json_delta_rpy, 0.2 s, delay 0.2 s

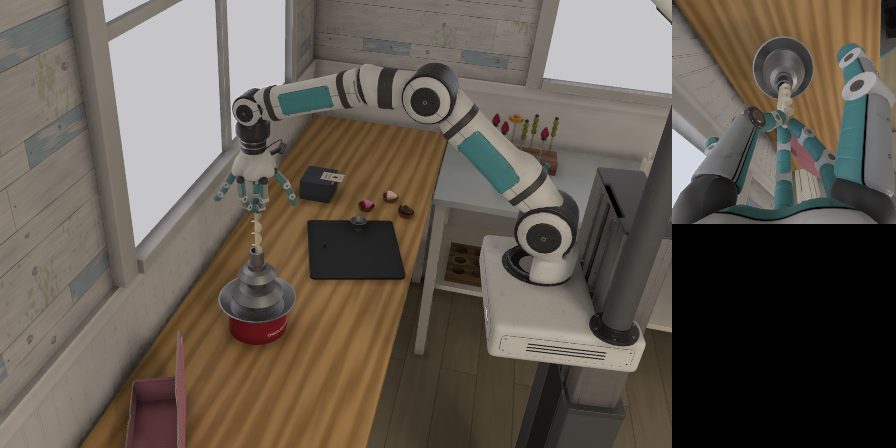R 704 -154 1154, -1 0 -100, -10 99 0, 3, tips 0 -9 146, 89 -29 145, 7 8 146, -5 7 146, -95 -31 143. Base. Camera 378 1226 2004, 8 -84 -53, -99 -12 5

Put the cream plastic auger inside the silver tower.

{"arm": {"position": {"x": -0.1, "y": 0.0, "z": -25.3}, "grip": 0.00}}
